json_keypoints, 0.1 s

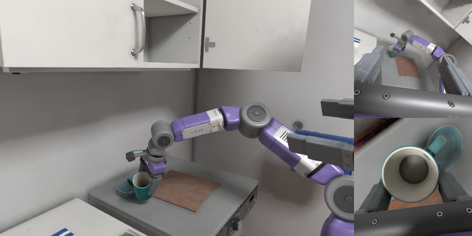R 604 -395 95, 26 -29 -92, 53 -76 39, 73. L 291 77 444, 59 -81 -7, -71 -56 42, 94. Camera 501 447 529, 0 -98 -22, -100 -1 3
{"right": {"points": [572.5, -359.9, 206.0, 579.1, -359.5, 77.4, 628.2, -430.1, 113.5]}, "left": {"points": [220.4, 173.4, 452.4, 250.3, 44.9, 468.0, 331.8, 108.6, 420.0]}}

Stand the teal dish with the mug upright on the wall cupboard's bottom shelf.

{"right": {"points": [571.9, -377.9, 209.7, 595.3, -370.8, 85.1, 630.5, -439.9, 115.6]}, "left": {"points": [220.2, 173.6, 452.3, 250.1, 45.1, 467.9, 331.6, 108.8, 419.9]}}
